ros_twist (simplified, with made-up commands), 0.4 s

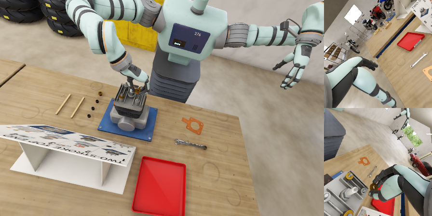R 515 -166 269, 0 0 -100, 0 100 0, 16, tips 13 24 105, 20 53 105, 5 51 105. L 392 329 397, 0 0 -100, -100 0 0, 81, tips 13 10 103, 18 -89 104, 3 -90 105. Base. Camera 868 -106 665, -60 8 -79, -14 97 20

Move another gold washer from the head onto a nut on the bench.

right_twist: {linear: {x: -0.029, y: -0.189, z: 0.017}, angular: {x: 0.00, y: 0.00, z: 0.00}}
right_gripper: {position: 0.000}
right_thumb: {thumb_x: 0.000, thumb_y: 0.000, thumb_z: 0.000}
right_index: {index_x: 0.000, index_y: 0.000, index_z: 0.000}
right_middle: {middle_x: 0.000, middle_y: 0.000, middle_z: 0.000}
left_twist: {linear: {x: 0.000, y: 0.000, z: 0.000}, angular: {x: 0.00, y: 0.00, z: 0.00}}
left_gripper: {position: 0.081}
left_thumb: {thumb_x: 0.000, thumb_y: 0.000, thumb_z: 0.000}
left_index: {index_x: 0.000, index_y: 0.000, index_z: 0.000}
left_middle: {middle_x: 0.000, middle_y: 0.000, middle_z: 0.000}
cmd_vel: {linear: {x: 0.000, y: 0.000}, angular: {z: 0.000}}
